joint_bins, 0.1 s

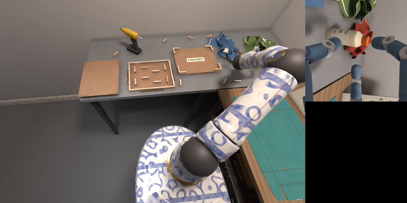R joints 58 54 27 91 40 -40 -13, 576 -520 106, 47 -78 -42, -28 -58 76, 53, tips 0 -34 147, 30 18 147, -31 18 147. Torso joints 515. Base. Head -6 60. Camera 6 144 702, 49 -5 -87, -10 -100 0

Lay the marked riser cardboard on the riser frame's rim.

128 128 128 128 128 128 128 56 128 131 128 125 127 128 130 127 128 128 128 128 128 128 128
